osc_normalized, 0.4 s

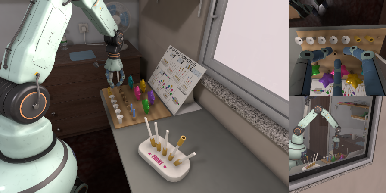R 434 117 148, -9 0 -100, 88 46 -8, 30, tips 0 -23 146, 20 12 146, -20 11 147. Base. Camera -148 -546 652, 66 51 -56, 62 -78 3

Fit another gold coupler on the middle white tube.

[0.222, 0.476, -0.188, -0.011, -0.113, -0.140, 0.57, 0.000, 0.000, 0.000, 0.000, 0.000, 0.000, 0.000, 0.000, 0.000, 0.000, 0.000, 0.000]
